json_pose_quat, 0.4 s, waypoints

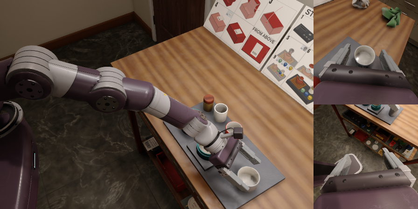R 265 -227 222, 41 60 -69, 88 -47 11, 94. L 699 1 80, 59 -58 -56, -70 -71 0, 87. Camera 419 -311 832, 7 65 -76, 98 -20 -8
{"right": {"position": [0.265, -0.227, 0.222], "rotation": [0.159, -0.776, -0.491, -0.363], "gripper": 0.094}, "left": {"position": [0.699, 0.001, 0.080], "rotation": [0.177, 0.817, -0.335, 0.434], "gripper": 0.087}}

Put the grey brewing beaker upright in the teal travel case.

{"right": {"rotation": [0.159, -0.776, -0.491, -0.364]}, "left": {"position": [0.699, 0.001, 0.072], "rotation": [0.177, 0.817, -0.334, 0.435]}}
